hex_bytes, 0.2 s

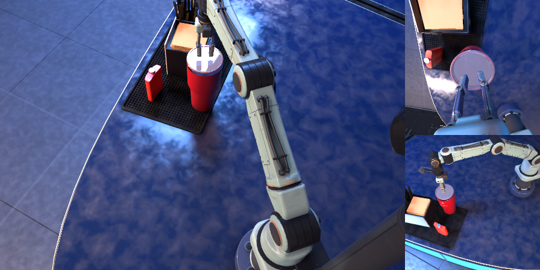R 24 735 717, 0 100 0, 100 0 3, 19. Camera 2028, 2 85 52, 100 -2 0

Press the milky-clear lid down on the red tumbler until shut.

78C8246B78047FA801731
